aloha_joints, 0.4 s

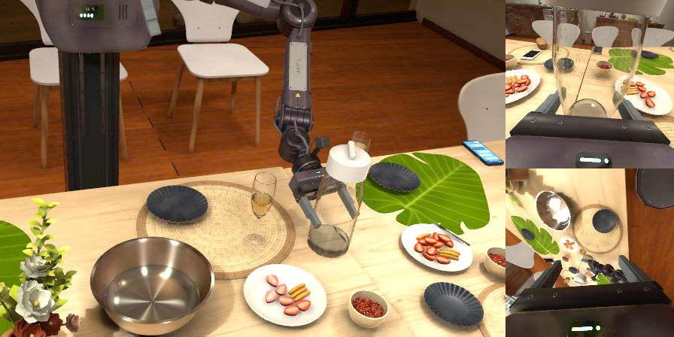R joints 146 19 -103 105 -65 32 106, 442 39 426, 34 23 -91, -93 21 -30, 108. L joints 76 59 -119 81 20 -28 -81, 696 395 85, 94 9 -34, 10 -100 0, 94. Torso joints 655. Camera 1493 -249 813, -75 39 -54, 39 91 13
[1.321, 1.023, -2.079, 1.407, 0.357, -0.487, -1.411, 0.86, 2.543, 0.335, -1.790, 1.840, -1.131, 0.552, 1.854, 0.99, 0.655]

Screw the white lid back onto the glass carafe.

[1.318, 1.026, -2.081, 1.415, 0.365, -0.492, -1.416, 1.00, 2.544, 0.334, -1.790, 1.840, -1.132, 0.552, 1.854, 0.99, 0.655]
